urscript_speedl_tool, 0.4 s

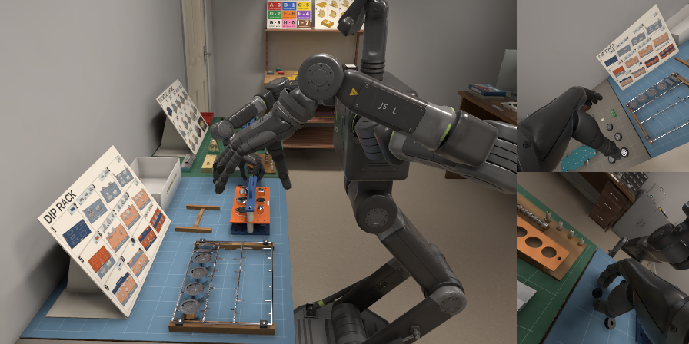R -27 664 1401, 0 100 0, 100 0 -3, 29, tips 15 25 125, 24 69 125, 7 69 126, -10 40 66, -21 39 60. L -7 317 648, 0 100 0, 100 0 -4, 96, tips 15 12 123, 21 -106 124, 4 -106 125, -13 -107 122, -28 -104 102. Base. Camera 687, 0 42 91, 100 0 0

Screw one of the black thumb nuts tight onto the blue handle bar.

speedl(in_tool([0.000, -0.001, 0.010, 0.00, 0.00, 0.00]), a=5) # right
rq_move(218) # right
set_thumb([0.000, 0.017, 0.000]) # right
set_index([0.000, -0.015, 0.003]) # right
set_middle([0.000, -0.020, 0.000]) # right
set_ring([0.000, 0.000, 0.000]) # right
set_little([0.000, 0.000, 0.000]) # right
speedl(in_tool([0.000, 0.000, 0.000, 0.00, 0.00, 0.00]), a=5) # left
rq_move(0) # left
set_thumb([0.000, 0.000, 0.000]) # left
set_index([0.000, 0.000, 0.000]) # left
set_middle([0.000, 0.000, 0.000]) # left
set_ring([0.000, 0.000, 0.000]) # left
set_little([0.000, 0.000, 0.000]) # left
set_base([0.000, 0.000, 0.000])
